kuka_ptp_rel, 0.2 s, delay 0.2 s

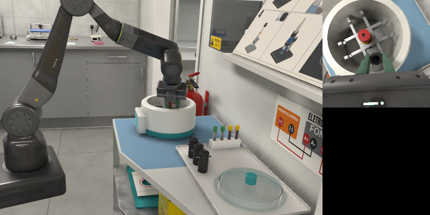R joints 13 33 76 30 61 102, 606 -84 121, 30 38 -87, 79 -61 0, 29. Torso joints 407. Base. Camera -16 -1128 532, 45 83 -32, 88 -46 5

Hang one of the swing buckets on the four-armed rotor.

GRIP(44.3)
